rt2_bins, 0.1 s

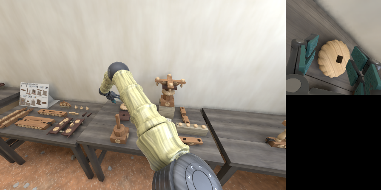R 862 -767 105, -3 -63 -77, -71 -54 46, 66. Base. Head -58 31. Camera 99 -78 754, 46 -73 -51, -85 -53 0

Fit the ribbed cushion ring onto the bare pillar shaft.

0 127 126 122 128 128 128 105 128 128 128 128 128
